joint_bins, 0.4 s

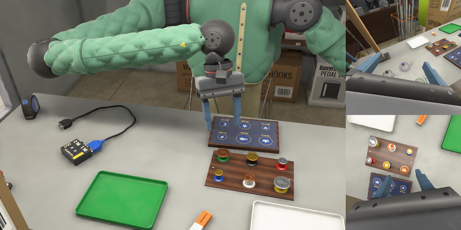R joints 90 28 -77 119 78 -93 -118, 655 64 117, 30 15 -94, 46 -89 0, 64. L joints 10 48 42 137 -103 88 -18, 545 512 238, 86 -32 -39, -46 -81 -37, 110. Torso joints 459. Camera 1334 155 642, -77 -25 -59, -27 96 -6

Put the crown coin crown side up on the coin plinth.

134 128 134 129 136 123 129 147 128 128 128 128 128 128 128 255 128
